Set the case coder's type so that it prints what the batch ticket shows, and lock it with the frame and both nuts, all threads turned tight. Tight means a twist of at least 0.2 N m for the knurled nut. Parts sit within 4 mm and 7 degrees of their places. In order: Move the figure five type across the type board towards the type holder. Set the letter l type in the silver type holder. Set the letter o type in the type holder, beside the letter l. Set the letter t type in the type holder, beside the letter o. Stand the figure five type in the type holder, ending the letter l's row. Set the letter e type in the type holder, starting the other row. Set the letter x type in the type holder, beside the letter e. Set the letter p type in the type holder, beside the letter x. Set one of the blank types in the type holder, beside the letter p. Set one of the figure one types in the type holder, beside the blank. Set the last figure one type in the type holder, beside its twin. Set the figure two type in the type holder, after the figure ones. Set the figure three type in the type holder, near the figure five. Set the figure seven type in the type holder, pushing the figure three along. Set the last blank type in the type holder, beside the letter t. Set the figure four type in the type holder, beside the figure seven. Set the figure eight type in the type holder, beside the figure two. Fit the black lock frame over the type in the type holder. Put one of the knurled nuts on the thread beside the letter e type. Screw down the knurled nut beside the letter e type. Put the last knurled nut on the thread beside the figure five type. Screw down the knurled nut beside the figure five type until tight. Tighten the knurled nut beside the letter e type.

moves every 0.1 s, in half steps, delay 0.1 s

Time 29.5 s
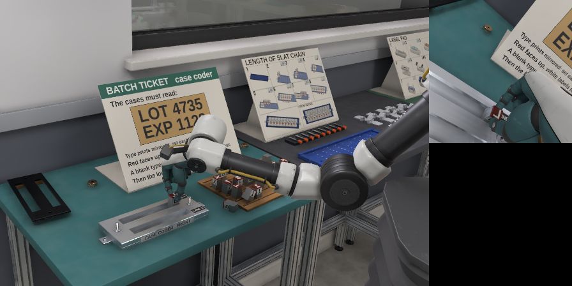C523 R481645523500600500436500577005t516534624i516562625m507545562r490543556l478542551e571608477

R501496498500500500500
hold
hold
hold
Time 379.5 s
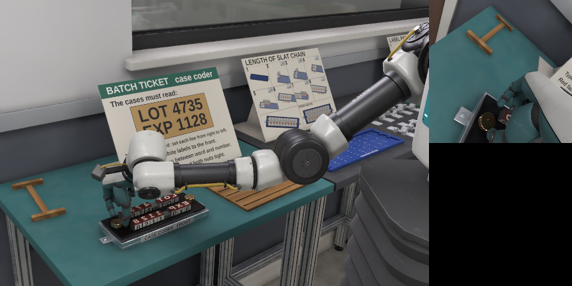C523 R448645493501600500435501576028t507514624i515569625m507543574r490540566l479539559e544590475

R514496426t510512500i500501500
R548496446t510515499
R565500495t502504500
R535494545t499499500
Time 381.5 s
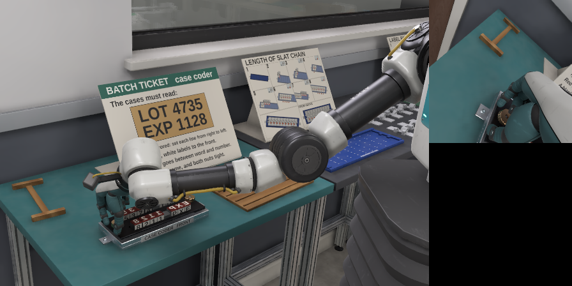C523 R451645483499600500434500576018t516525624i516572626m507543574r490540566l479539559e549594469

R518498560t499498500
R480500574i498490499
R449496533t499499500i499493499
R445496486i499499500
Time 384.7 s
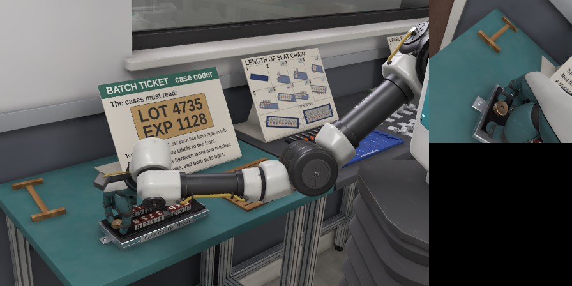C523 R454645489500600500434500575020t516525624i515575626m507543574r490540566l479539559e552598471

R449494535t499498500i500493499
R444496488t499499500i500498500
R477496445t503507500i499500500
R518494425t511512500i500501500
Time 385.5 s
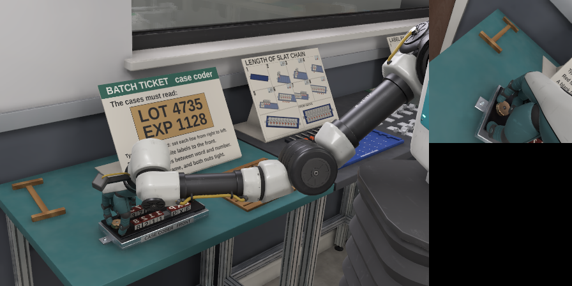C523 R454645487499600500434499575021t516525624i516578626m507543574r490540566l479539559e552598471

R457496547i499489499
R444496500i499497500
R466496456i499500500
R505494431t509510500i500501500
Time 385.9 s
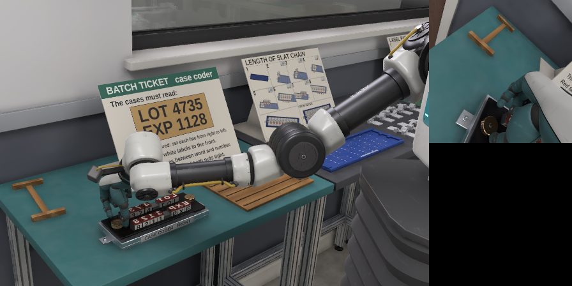C523 R447646491501600500434500575029t505513624i515569625m507543574r490540566l479539559e543588474

R542494442t512514500
R563500485t504506500
R544496536t500501500
R503500571t499498500
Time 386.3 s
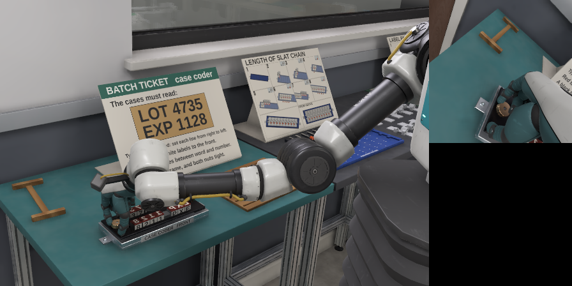C523 R453645486499600500434499575021t517526624i517579626m507543574r490540566l479539559e552598470

R466498560i499488499
R442494515i500496500
R456496466t500501500i500499500
R494496437t506509500i500501500
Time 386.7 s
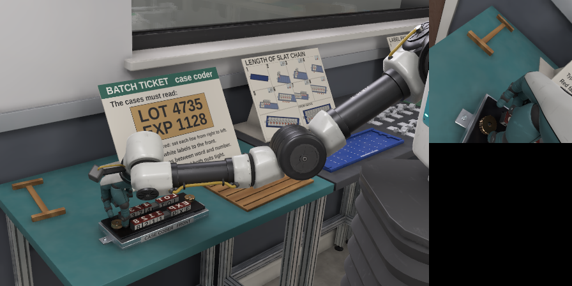C523 R447645492501600500435501576029t505513624i515569626m507543574r490540566l479539559e543588475

R532494433t512514500
R560500471
R556496521t501501500
R516498561t499498500i499497499
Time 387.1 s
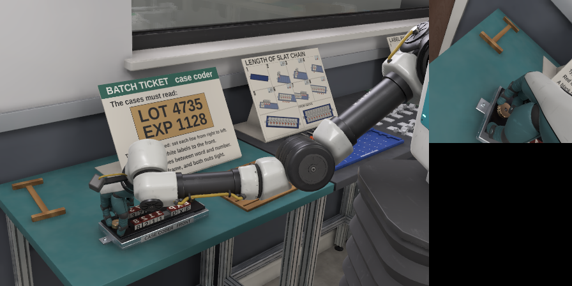C523 R453645485499600500434499575021t516526624i518579627m507543574r490540566l479539559e551597470

R477500571i497489498
R446494530i499494499
R447496482i500499500
R483496443t504508500
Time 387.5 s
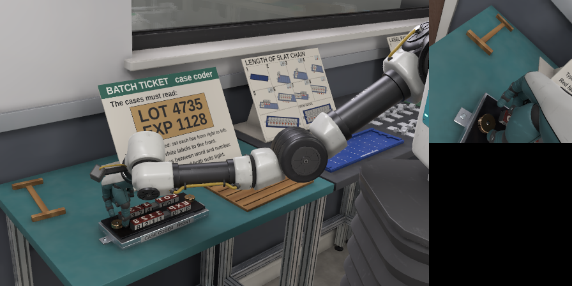C523 R448646493501600500435500576028t505514624i515569625m507543574r490540566l479539559e543589475

R523494425t512512500
R553496457t512514499
R562498506t502503499
R528496553t499499500
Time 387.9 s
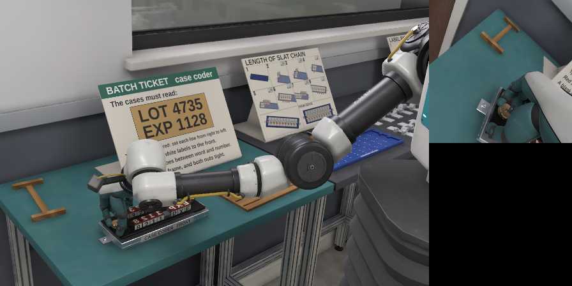C523 R452645484498600500434499575019t518526624i518577626m507543574r490540566l479539559e551596469

R490502576
R473496539i499490499
R484494487t499499500i500498500
R499496461t501502500
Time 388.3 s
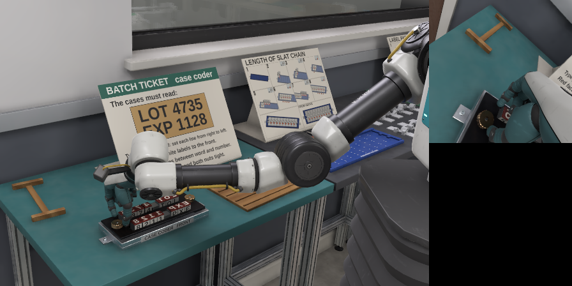C523 R451645493500600500435500576020t513522624i515569625m507543574r490540566l479539559e548594474

Rt503502500i500501500
hold
hold
hold
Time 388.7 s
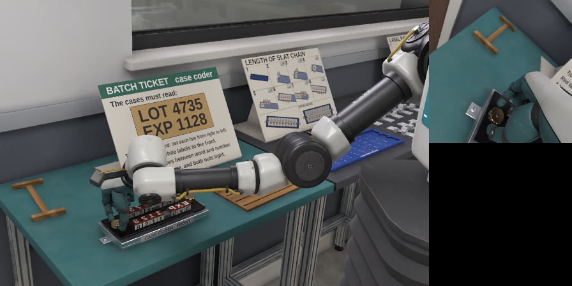C523 R451645489500600500435500576019t515523624i515570625m507543574r490540566l479539559e548594472

R503496499
R502496494
R503496473
R503496451
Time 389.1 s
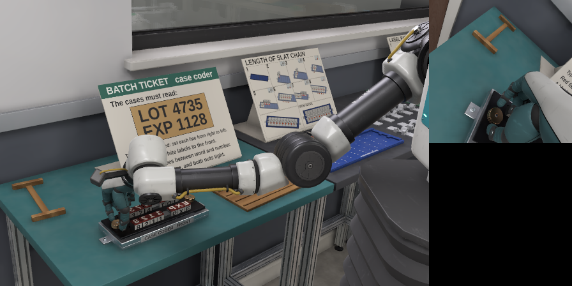C523 R451645488500600500435500576018t515523624i515570625m507543574r490540566l479539559e548594472

R520496467
R541498506
R522500550
R488502575i498491499
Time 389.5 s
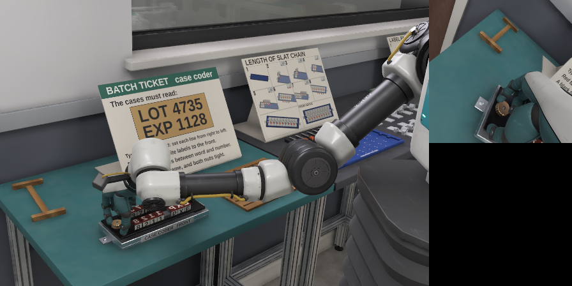C523 R453645487499600500434499575023t515523624i517578626m507543574r490540566l479539559e551598471

R457496547i499488499
R446494499i499497499
R468496458i499500500
R508496434t507513499i499502500
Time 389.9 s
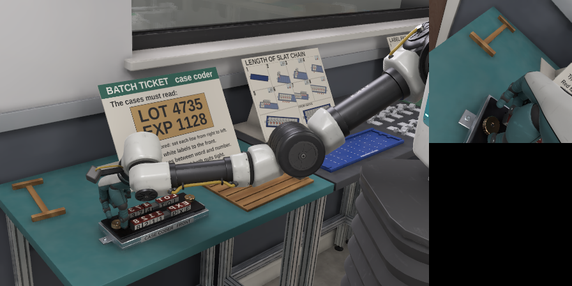C523 R447645491500600500434500575028t510513625i515568625m507543574r490540566l479539559e542587474

R545496445t507515499
R564498486t502504500i500501500
R544494534t500499500
R504500569
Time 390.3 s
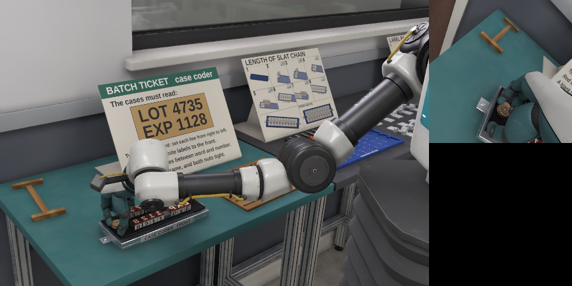C523 R453645485499600500434499575021t516526624i517579626m507543574r490540566l479539559e551597470

R470502566t499498500i498489499
R445494518
R453496472i500499500
R490494442t505510500
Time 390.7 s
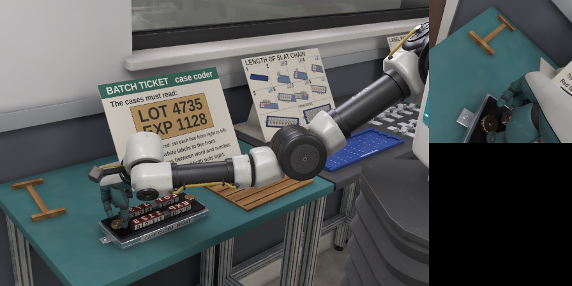C523 R447646492501600500434501576030t507512624i515569625m507543574r490540566l479539559e542588474

R530494432t510515500
R561500467i500501500
R560496516t500501500
R518496560
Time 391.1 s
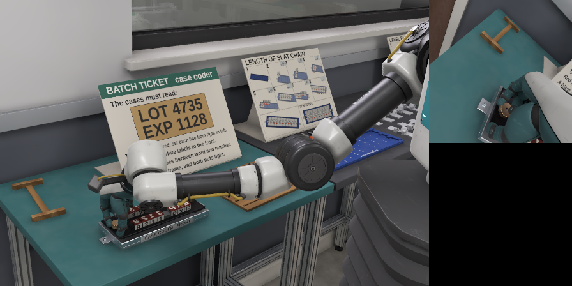C523 R452645484498600500434499575020t516526624i518578626m507543574r490540566l479539559e551596469

R482502575t499498500i498491499
R450496536i498491499
R444496490i499498500
R475496451t502508499
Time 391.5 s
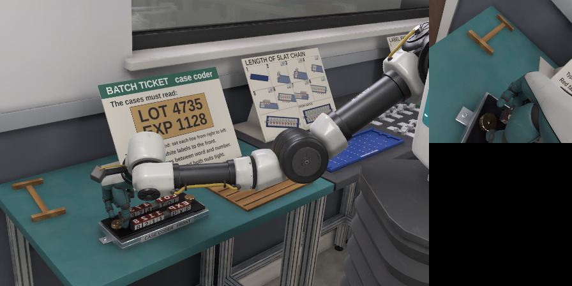C523 R448646493501600500435501576029t508512625i515569625m507543574r490540566l479539559e543589475

R516494431t508514499i500501500
R550498452t507514499i500501500
R564496496t501503500
R536494543t499499501
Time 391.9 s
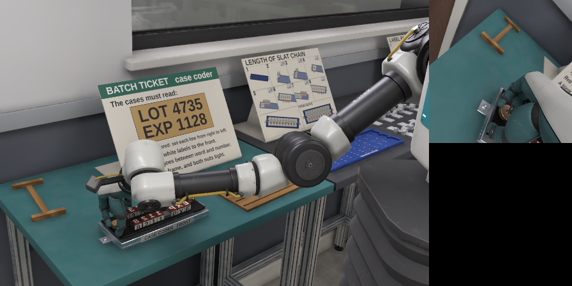C523 R452645484499600500434499575018t516527624i517576626m507543574r490540566l479539559e550596469

R495500574t499497501i499494499
R461500553i499488498
R443494507i500496499
R462496462t501505499i499499500
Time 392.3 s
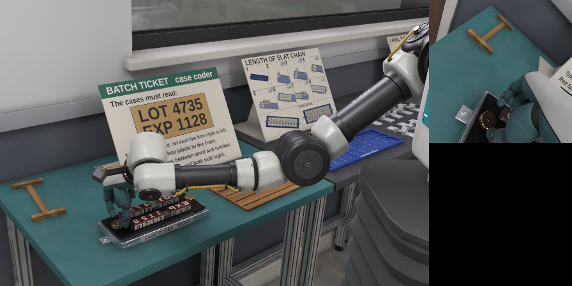C523 R449646493501600500434500576028t509514625i516569625m507543574r490540566l479539559e544591475

R500494437t506511499i499501501
R531494441t508515498
R534498486t503505499
R518494529t501500500
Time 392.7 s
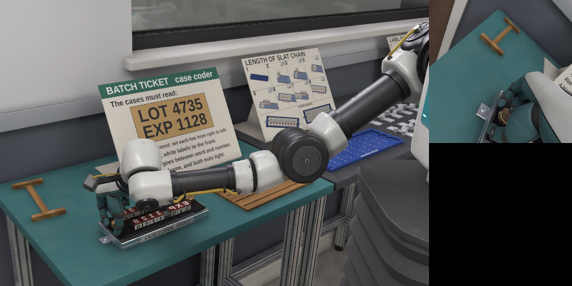C523 R450645484500600500434500576016t516526624i515570626m507543574r490540566l479539559e547593470

R504496536t499498501
Ri500499499
R500496500t499499500
R502496496500500500500
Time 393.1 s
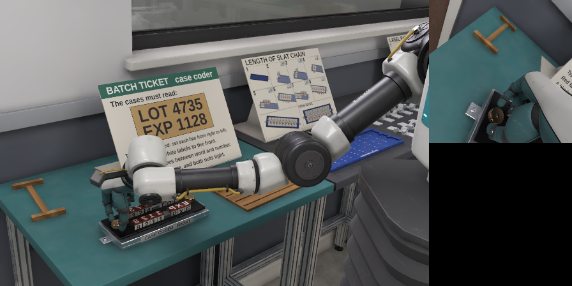C523 R450645489500600500435500576018t515524624i515569625m507543574r490540566l479539559e547594472

hold
R503496497
R503494499
R503494499
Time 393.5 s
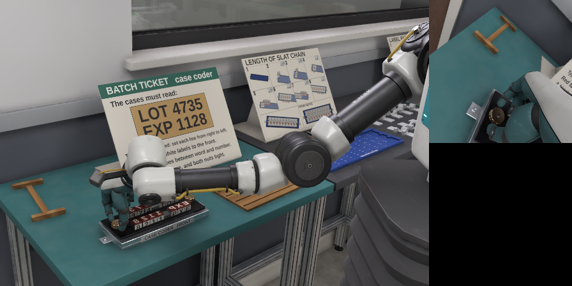C523 R451645489500600500435500576018t515524624i515569625m507543574r490540566l479539559e548594472

R503488499
R503480499
R502474496
R502474496
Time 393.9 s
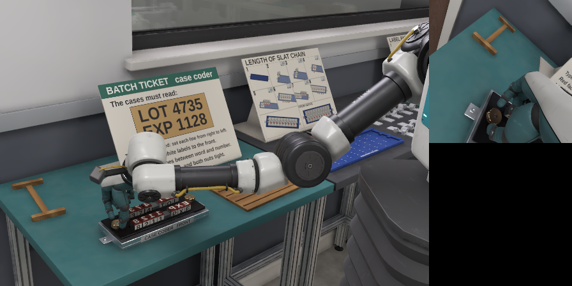C523 R451643489500600500435500576018t515524624i515569625m507543574r490540566l479539559e548594472

R502478496
R503488499
R503494499
hold
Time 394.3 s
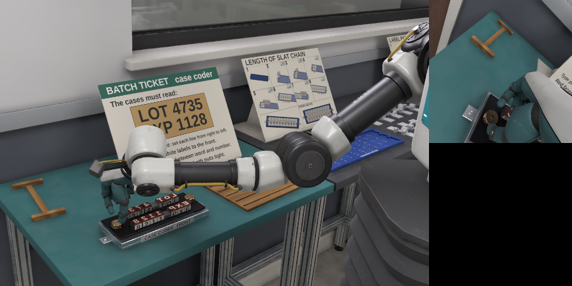C523 R451640489500600500435500576018t515524624i515569625m507543574r490540566l479539559e548594472

hold
Ri500501500
Rt500494501i501508502m499500507
Rt500483502i502519502m499504524
Rt500472500i504528500m497535545
Rt500471498i507526498m498559541
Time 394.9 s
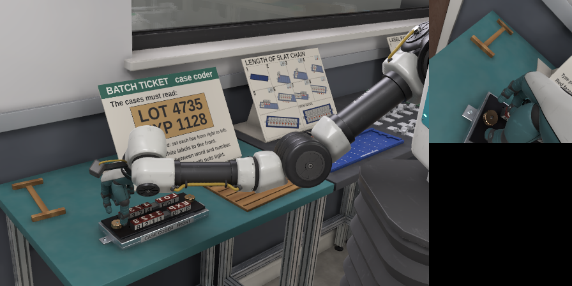C523 R451640489500600500435500576048t515507626i517589627m505550603r490540566l479539559e548594472

Ri506516497m499552523
Ri504507498m504528503
Rm503511499
hold
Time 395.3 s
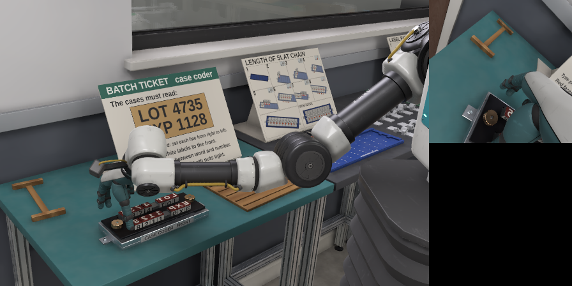C523 R451640489500600500435500576096t515488623i523605624m506603625r490540566l479539559e548594472

hold
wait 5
R501496498500490500500t500504501i500497501m500496500
R501494498500478500500t500516501i500484501m500487500
R503492499500466500500m500487500
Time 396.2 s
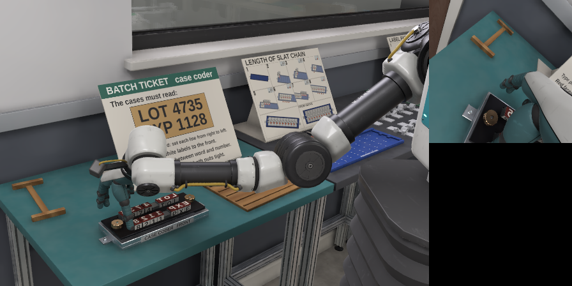C523 R450640489500600500432500573096t515491624i523603625m506603625r490540566l479539559e548595472

R504492500500458500500t500512500i500488500m500487500
R503492499500452500500t500512500i500488500m500487501
R503492499500450500500t500514500i500488500m500488500
R502490496499448502500t500513500i500488500m500488500
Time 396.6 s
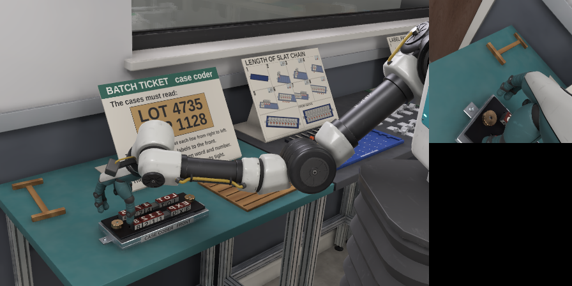C523 R451639489500600500414501551060t515510624i523583625m506585625r490540566l479539559e552599475

R503490497499448502500t500511500i500488500m500488500
R503490499500448500500t500509500i500495500m500489500
R503490499502448501500t500502500i500495500m500495500
R503492499500446500500t500503500i500497500m500496500
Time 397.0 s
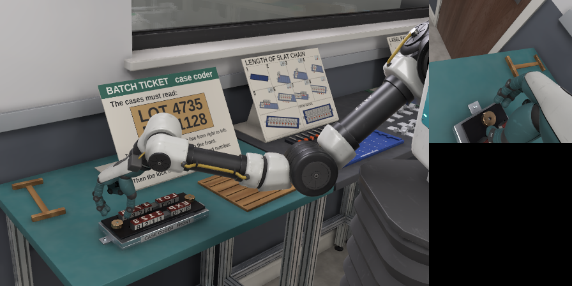C523 R451638489500600500402500518033t515523625i523571625m506571625r490540566l479539559e553601479

R502492496500446500500t500503499m500498499
R503490499500448500500t501515496i500492498m500492497r500501498l500500498
R503490499500448500500t500505499i500497499m500498499r500501500l500499500
R503490499499448502500t501511498i499494499m500495499r500501498l500500498
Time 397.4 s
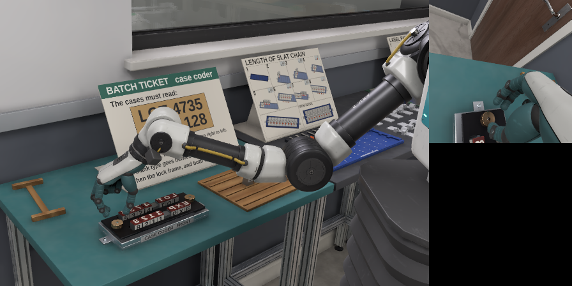C523 R451637489500600500402500482019t516532622i523565624m506565623r490540565l479539559e551600485

R501490498500448500500t499493502i500504501m500504502r500500501l500500501
R503490499500448500500
R501490498500448500500
R503492499500448500500
